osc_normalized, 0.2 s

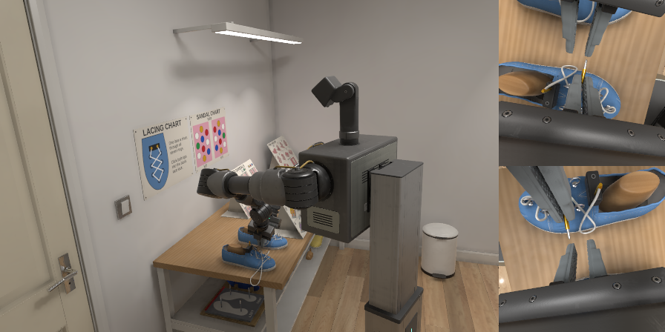R 528 -62 84, 3 49 -87, 92 33 21, 17. L 496 -14 96, 33 -29 -90, -92 -30 -24, 4. Base. Camera -528 1070 852, 68 -69 -25, -73 -68 -7

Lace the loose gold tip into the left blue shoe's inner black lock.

[0.165, 0.211, 0.064, 0.009, 0.151, 0.133, 0.69, -0.015, 0.022, 0.087, -0.009, 0.007, -0.013, 1.00, 0.000, 0.000, 0.000]
